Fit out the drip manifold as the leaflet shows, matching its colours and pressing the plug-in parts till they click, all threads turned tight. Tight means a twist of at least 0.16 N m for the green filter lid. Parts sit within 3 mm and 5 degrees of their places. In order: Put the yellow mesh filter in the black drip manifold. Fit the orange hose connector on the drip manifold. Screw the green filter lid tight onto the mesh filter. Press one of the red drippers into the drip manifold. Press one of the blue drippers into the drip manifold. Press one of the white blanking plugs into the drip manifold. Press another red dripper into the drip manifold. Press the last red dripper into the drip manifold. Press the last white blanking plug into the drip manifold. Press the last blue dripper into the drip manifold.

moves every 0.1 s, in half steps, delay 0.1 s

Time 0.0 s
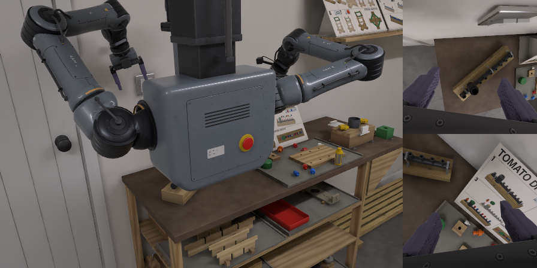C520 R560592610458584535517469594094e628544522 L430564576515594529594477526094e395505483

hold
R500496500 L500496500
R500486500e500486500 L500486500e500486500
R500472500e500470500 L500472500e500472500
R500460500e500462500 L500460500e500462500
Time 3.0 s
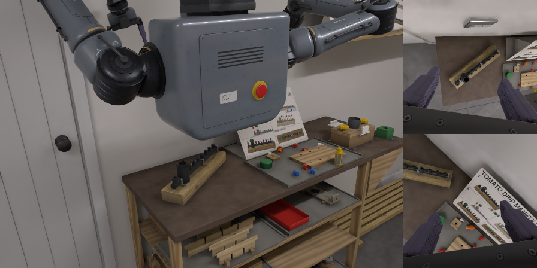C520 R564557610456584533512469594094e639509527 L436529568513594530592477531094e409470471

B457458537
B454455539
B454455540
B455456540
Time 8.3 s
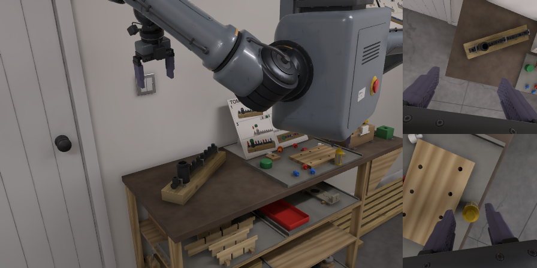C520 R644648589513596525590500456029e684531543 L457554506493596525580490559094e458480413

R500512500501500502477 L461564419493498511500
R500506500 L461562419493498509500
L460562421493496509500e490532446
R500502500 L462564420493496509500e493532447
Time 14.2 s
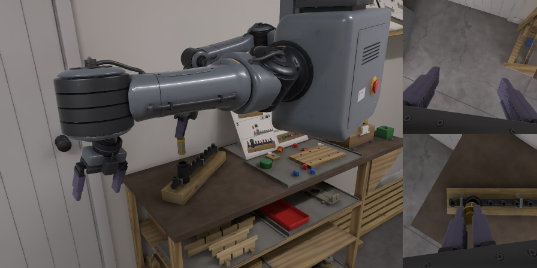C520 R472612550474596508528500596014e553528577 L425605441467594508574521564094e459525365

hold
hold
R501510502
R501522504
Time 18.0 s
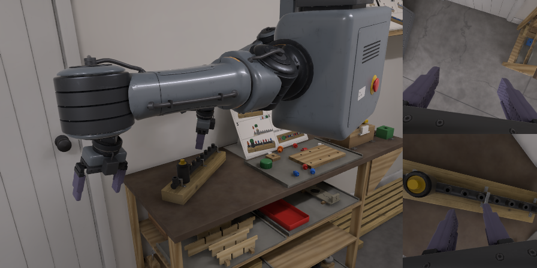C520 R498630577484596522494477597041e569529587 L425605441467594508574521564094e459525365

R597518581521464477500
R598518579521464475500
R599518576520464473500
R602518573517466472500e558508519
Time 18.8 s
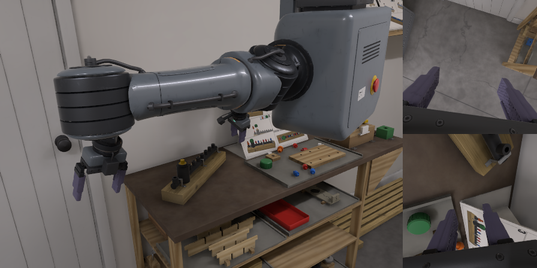C520 R543638609504590544435469569041e596530595 L425605441467594508574521564094e459525365

R608518560513468467500e577530505
R611520557511468468500e577522501
R611520557511468466500e573518496 Le499496503
R612522554510470464500e572524492
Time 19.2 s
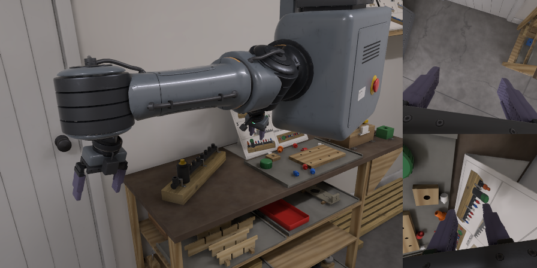C520 R564642620512584553416480551041e612536595 L425605441467594508574521564094e459525365

R607526547509474467500e561514492
R592538536505480474500e544510492
R571542525504486483500e525510493
R542540514
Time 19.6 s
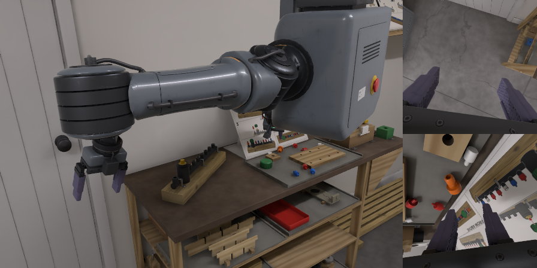C520 R587650630521577560406499534041e622538594 L425605441467594508574521564094e459524365

R515530505
R500516500500500500500
R497506499
hold
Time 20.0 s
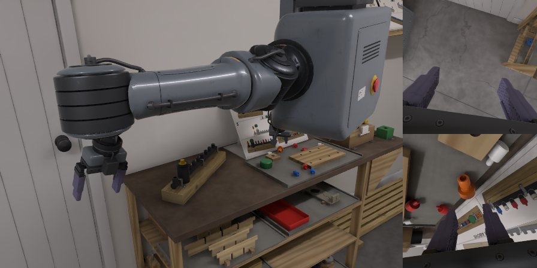C520 R589654631521576561406500533041e622540594 L425605441467594508574521564094e459525365

hold
hold
hold
R499510498
R499520496
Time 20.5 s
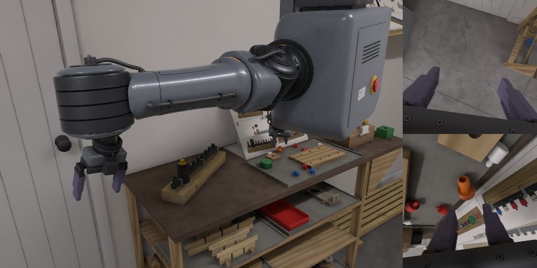C520 R589654631521576561406500533041e621540594 L425605441467594508574521564094e459525365

R498532494
R499540496
R499536498
R499526498
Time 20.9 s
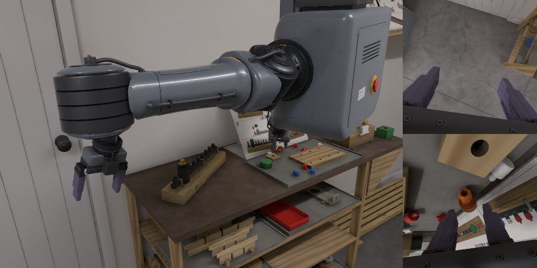C520 R589661630521576561406500533041e617545594 L425605441467594508574521564094e459525365

R500514500
hold
hold
R500500500498500501474
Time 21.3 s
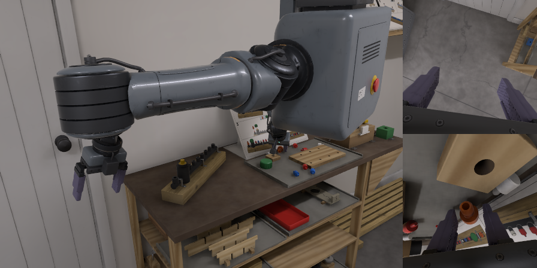C520 R589664630521576561406500533041e616546594 L425605441467594508574521564094e459525365

hold
R500500500500500500500
hold
hold
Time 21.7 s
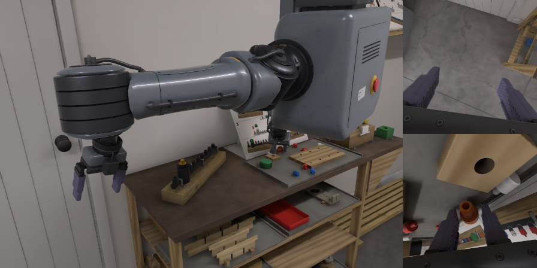C520 R589664630521577560406500533027e616545594 L425605441467594508574521564094e459525365

hold
hold
hold
R500486500
R500472500
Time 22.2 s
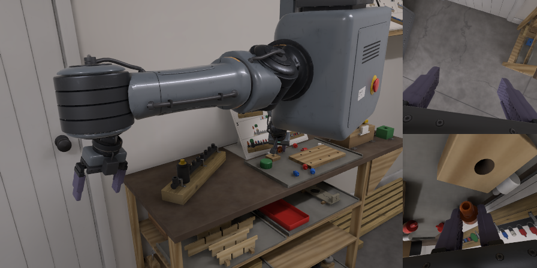C520 R588663630521577560406500533026e616545594 L425605441467594508574521564094e459525365

R497456499
R491444493501502504500
R469430480501508515500
R447422462501514525500
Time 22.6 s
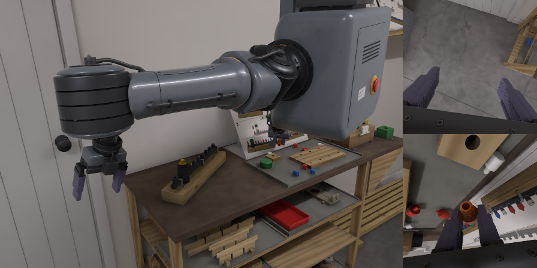C520 R584649627517578560407492537026e623539594 L425605441467594508574521564094e459525365

R426424446503518535500
R412434437502522544500
R404444432501524547500
R400452428499526548500e452492509
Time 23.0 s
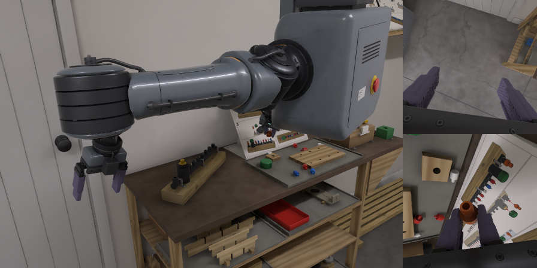C520 R567636615503580559419467549026e623536594 L425605441467594508574521564094e459525365

R397460425494526547500e440492510
R397464425492524546500
R397466425490526547500
R395470424490526547500e420500502
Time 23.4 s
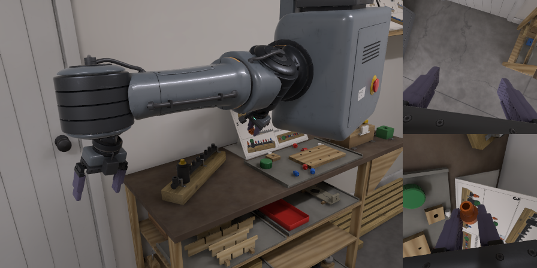C520 R545627598485581556446446565026e609535596 L425605441467594508574521564094e459525365

R394474422487526545500e406488499
R394478422483524545500e407482492
R396480422480524544500e408480488
R396482422480524544500e411492480
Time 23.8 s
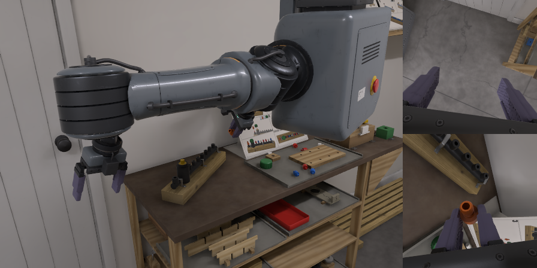C520 R519621579466579551484442580026e588532594 L425605441467594508574521564094e459525365

R391484421478524544500e419506479
R398492421477522541500
R396492422474522540500
R395498420472522540500
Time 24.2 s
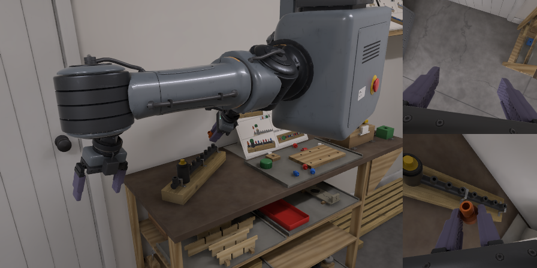C520 R498620564452575545512455588026e571536588 L425605441467594508574521564094e458525366

R395504420471520541500e455550470
R395510420470520539500e458556469
R398522423467518538500e465548468
R404536427468516535500e462536467
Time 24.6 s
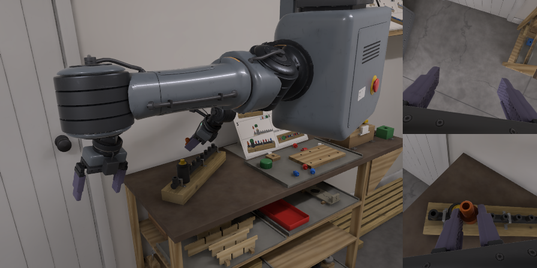C520 R472624545436568536538487592026e561547581 L425605441466594508574521564094e458525366

R426552445476512526500e461528465
R449562461485506516500
R476556481493502509500
R493540494
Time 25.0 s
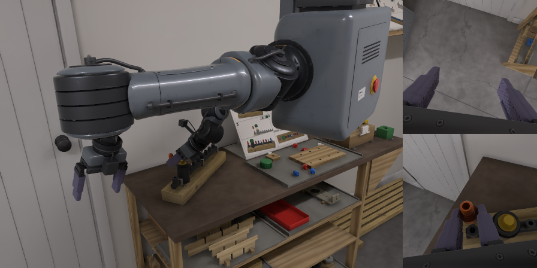C520 R463635537430564533543501590026e553553574 L425605441467594508574521564094e459525365

R501520502
hold
hold
hold
R504506499
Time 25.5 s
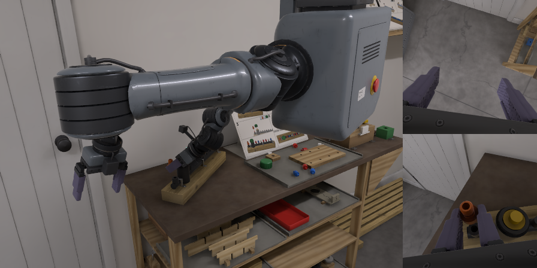C520 R463637537430564533543501590026e553553573 L425605441467594508574521564094e459525365

R509512496
R515520494
R515526494501500497500
R509528496
